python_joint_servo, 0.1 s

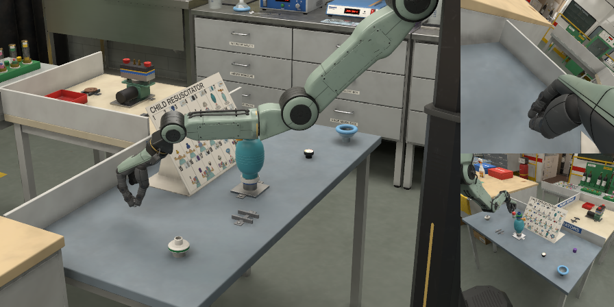R joints -49 38 51 -16 -55 28, 591 543 60, 0 1 -100, 90 44 0, 0, tips 20 47 148, 31 62 150, 8 67 150, -13 50 69. Torso joints 652. Base. Camera -982 1617 994, 68 -62 -39, -68 -73 -2
arm.servo_j([-0.854, 0.670, 0.889, -0.284, -0.965, 0.491])
arm.gripper.move(0.000)
arm.move_thumb(0.020, 0.047, 0.148)
arm.move_index(0.031, 0.062, 0.150)
arm.move_middle(0.008, 0.067, 0.150)
arm.move_ring(-0.013, 0.050, 0.069)
torso.move(0.652)
base.move(0.000, 0.000, 0.000)

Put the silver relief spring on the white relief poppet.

arm.servo_j([-0.841, 0.589, 1.088, -0.254, -1.080, 0.437])
arm.move_thumb(0.020, 0.053, 0.147)
arm.move_index(0.030, 0.060, 0.149)
arm.move_middle(0.008, 0.064, 0.148)
